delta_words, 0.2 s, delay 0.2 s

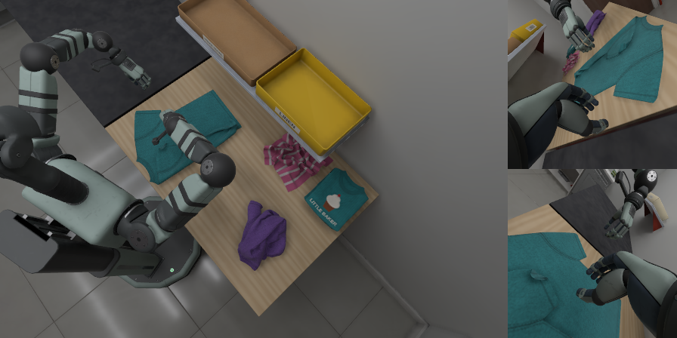R -268 1026 516, -1 100 -1, -51 0 86, 29, tips 12 19 105, 17 60 105, 4 60 105, -10 60 102. L -409 1038 710, 6 100 -3, -88 7 46, 29, tips 13 -19 105, 18 -60 105, 3 -60 105, -10 -61 102. Base. Camera 1963, 5 95 32, 100 -6 0

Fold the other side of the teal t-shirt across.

R right 60 down 14 away 71 cw 9 close 4t500502500i500500500m500500500r500499500 L left 15 down 15 near 33 tipaway 1 cw 8 tipleft 1 close 2t500499500i500501500m500501500r500501500
